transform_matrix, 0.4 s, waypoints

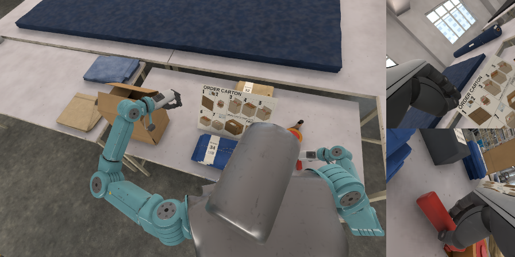R 279 -416 794, 32 -10 -94, 31 95 0, 17, tips 16 32 124, 21 64 125, 4 64 125. L 505 162 1196, 23 -41 -88, -44 77 -47, 0, tips 13 -43 122, 23 -50 125, 4 -50 125. Base. Camera -7 122 1850, 50 0 -87, -19 -98 -11
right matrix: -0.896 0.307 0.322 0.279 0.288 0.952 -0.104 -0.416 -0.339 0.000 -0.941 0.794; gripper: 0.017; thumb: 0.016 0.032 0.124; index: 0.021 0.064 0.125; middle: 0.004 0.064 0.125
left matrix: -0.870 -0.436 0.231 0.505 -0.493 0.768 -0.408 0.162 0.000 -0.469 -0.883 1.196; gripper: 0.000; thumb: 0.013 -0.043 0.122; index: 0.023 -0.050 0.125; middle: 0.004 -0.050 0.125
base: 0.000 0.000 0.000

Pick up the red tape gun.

right matrix: -0.895 0.307 0.323 0.280 0.288 0.952 -0.105 -0.417 -0.339 -0.001 -0.941 0.800; gripper: 0.002; thumb: 0.016 0.047 0.119; index: 0.021 0.053 0.122; middle: 0.004 0.059 0.124
left thumb: 0.014 -0.043 0.122; index: 0.022 -0.049 0.125; middle: 0.004 -0.049 0.125
